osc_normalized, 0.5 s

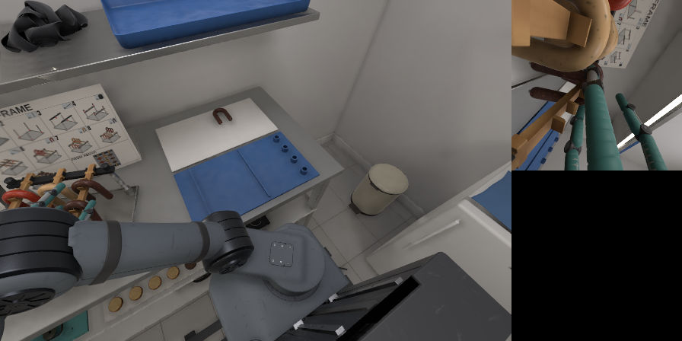R 457 419 193, 89 -30 -33, 43 77 47, 74. Base. Camera 4 132 667, 51 -30 -81, -50 -87 0

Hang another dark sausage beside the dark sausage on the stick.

[-0.003, 0.002, 0.003, 0.005, -0.019, 0.014, -0.39, 0.000, 0.000, 0.000]
